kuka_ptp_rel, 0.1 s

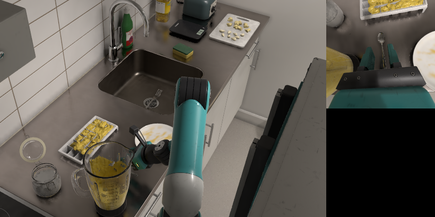R joints 68 48 133 -51 -18 103, 554 -370 81, 80 1 -60, 1 -100 0, 35. Torso joints 772. Camera 65 390 1148, 32 -67 -67, -88 -47 5

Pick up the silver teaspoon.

PTP_REL {A1 -0.62, A2 2.18, A3 -1.02, A4 -0.16, A5 -1.40, A6 -0.37}
